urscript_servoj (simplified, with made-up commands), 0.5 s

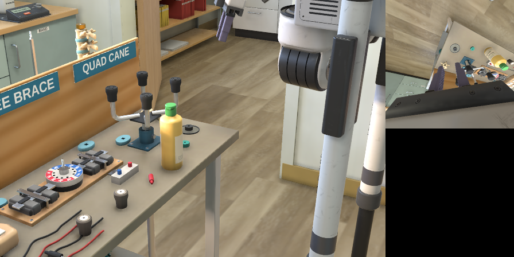R joints 96 90 -63 115 106 -99 -19, 596 -237 275, 21 16 -96, -67 75 -2, 27. Torso joints 620. Base. Camera -150 992 641, 52 -75 -41, -82 -57 -1
servoj([1.6749, 1.5695, -1.1002, 2.0105, 1.8540, -1.7321, -0.3298])
rq_move(192)
set_torso([0.620])
set_base([0.000, 0.000, 0.0000])

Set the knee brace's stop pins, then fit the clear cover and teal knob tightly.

servoj([1.5023, 1.6515, -1.1038, 2.2334, 1.8579, -1.7148, -0.2367])
